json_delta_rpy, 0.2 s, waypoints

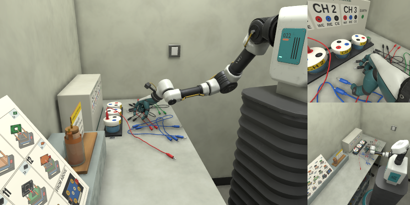R 450 -537 44, 44 16 -88, 33 -95 -1, 43, tips 15 7 119, 15 87 120, 6 43 74, -10 40 66, -21 39 60. Base. Camera 715 561 512, -29 -90 -33, -95 31 0

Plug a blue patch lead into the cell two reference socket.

{"arm": {"position": {"x": 6.6, "y": 3.0, "z": -4.5}, "rotation": {"roll": -0.1, "pitch": -0.5, "yaw": 0.0}, "thumb": {"thumb_x": 0.1, "thumb_y": -0.1, "thumb_z": 0.0}, "middle": {"middle_x": 0.0, "middle_y": 0.4, "middle_z": -0.7}, "ring": {"ring_x": -0.1, "ring_y": 0.0, "ring_z": -0.2}, "little": {"little_x": -0.2, "little_y": 0.4, "little_z": -0.4}}}
